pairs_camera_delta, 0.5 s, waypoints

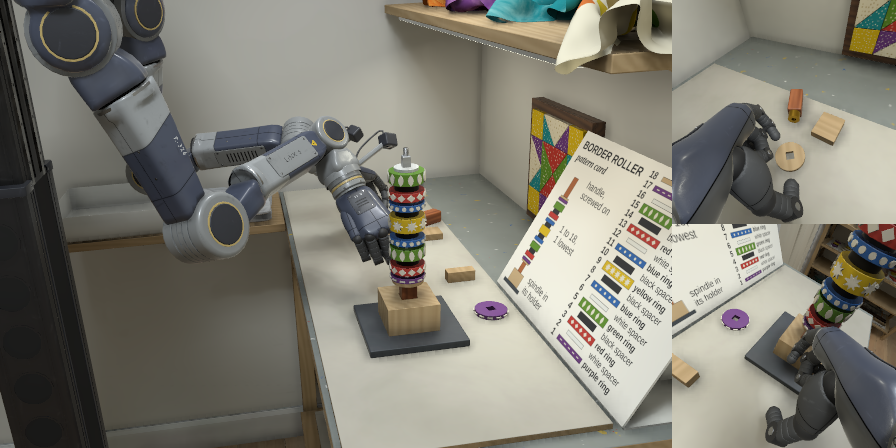R 97 64 1142, 33 84 42, 33 32 -89, 38, tips 15 10 114, 15 83 115, 6 43 74, -10 40 66, -22 39 59. L 90 -19 1399, 45 89 8, -50 33 -80, 33, tips 15 -14 110, 15 -80 110, 7 -43 74, -10 -40 66, -22 -39 60. Base. Camera 544, -5 -93 -35

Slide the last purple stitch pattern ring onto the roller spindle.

R: position x=+112 y=+26 z=-26 rotation rx=-0.1 ry=+4.3 rz=+4.5 grip=-1 thumb thumb_x=+0 thumb_y=+0 thumb_z=+1 index index_x=+0 index_y=+0 index_z=+0 middle middle_x=+0 middle_y=+0 middle_z=+0 ring ring_x=+0 ring_y=+0 ring_z=-1 little little_x=+0 little_y=+0 little_z=+1 | L: position x=+2 y=+12 z=+18 rotation rx=+0.4 ry=-1.9 rz=-0.7 grip=+1 thumb thumb_x=+0 thumb_y=+0 thumb_z=+0 index index_x=+0 index_y=+0 index_z=+0 middle middle_x=+0 middle_y=+0 middle_z=+0 ring ring_x=+0 ring_y=+0 ring_z=+0 little little_x=+0 little_y=+0 little_z=+0
